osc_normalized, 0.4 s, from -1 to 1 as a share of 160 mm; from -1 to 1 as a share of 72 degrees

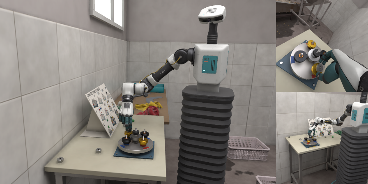R 433 -386 955, -1 0 -100, 95 33 -1, 35, tips 14 22 124, 23 72 126, 6 71 125, -10 40 62, -21 39 57. Base. Camera 1445 43 1379, -92 -35 -20, -36 93 2

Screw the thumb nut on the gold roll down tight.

[0.005, -0.007, -0.027, 0.001, -0.002, 0.521, 0.57, 0.004, 0.043, 0.000, 0.000, -0.054, -0.001, 0.000, -0.048, 0.001, 0.000, 0.000, 0.023, 0.001, -0.001, 0.006, 0.000, 0.000, 0.000]
